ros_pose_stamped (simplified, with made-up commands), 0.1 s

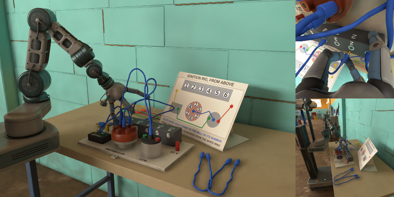R 504 -151 115, 52 -31 -79, 55 83 3, 9, tips 0 -13 156, 97 0 156, 0 15 157, -97 0 156. Base. Camera -398 -1075 529, 71 65 -27, 67 -74 -2
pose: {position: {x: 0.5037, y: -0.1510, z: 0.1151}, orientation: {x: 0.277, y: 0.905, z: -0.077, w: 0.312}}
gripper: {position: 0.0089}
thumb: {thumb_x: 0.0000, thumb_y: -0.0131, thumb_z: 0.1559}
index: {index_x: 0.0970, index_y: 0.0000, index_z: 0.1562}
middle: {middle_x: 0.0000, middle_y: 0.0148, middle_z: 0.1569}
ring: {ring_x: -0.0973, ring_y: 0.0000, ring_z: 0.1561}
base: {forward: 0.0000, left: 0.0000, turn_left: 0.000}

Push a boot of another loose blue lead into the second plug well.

pose: {position: {x: 0.5037, y: -0.1509, z: 0.1150}, orientation: {x: 0.277, y: 0.905, z: -0.077, w: 0.314}}
gripper: {position: 0.0000}
thumb: {thumb_x: 0.0000, thumb_y: 0.0038, thumb_z: 0.1460}
index: {index_x: 0.0981, index_y: 0.0000, index_z: 0.1553}
middle: {middle_x: 0.0000, middle_y: -0.0138, middle_z: 0.1381}
ring: {ring_x: -0.0977, ring_y: 0.0000, ring_z: 0.1557}
